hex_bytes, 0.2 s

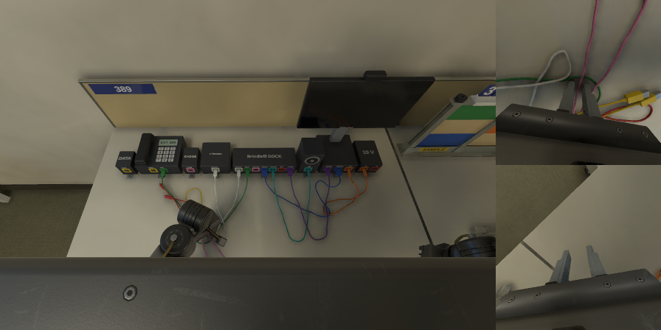R 530 754 80, -1 100 0, -91 -1 42, 30. L -143 816 190, 0 100 0, -78 0 -63, 16. Base. Head 0 60. Camera 829, 0 87 50, 100 0 0

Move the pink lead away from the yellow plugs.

800800800800800800B9280280D805800800800FFF800800800800800
